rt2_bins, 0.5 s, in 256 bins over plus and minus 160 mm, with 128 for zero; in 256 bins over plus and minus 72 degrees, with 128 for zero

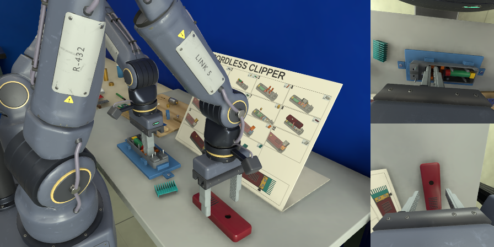R 348 -299 40, 0 0 -100, -100 2 0, 68. L 328 -15 38, 0 0 -100, -1 100 0, 7. Base. Camera 17 -665 469, 50 74 -44, 82 -57 -3

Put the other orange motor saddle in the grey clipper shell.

0 128 128 128 128 128 128 98 128 128 128 128 128 128 205 128 128 128
